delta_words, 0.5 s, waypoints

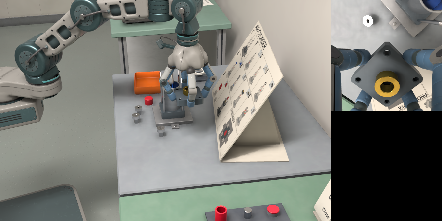R 41 618 1144, 0 100 0, 99 0 13, 69, tips 0 -44 156, 45 0 157, 0 44 157, -44 0 157. Base. Camera 767, -2 51 86, 100 4 0

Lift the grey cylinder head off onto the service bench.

R left 16 down 91 near 49 tipaway 0 close 15t500521493i467500487m500467488r533500487 B500500500
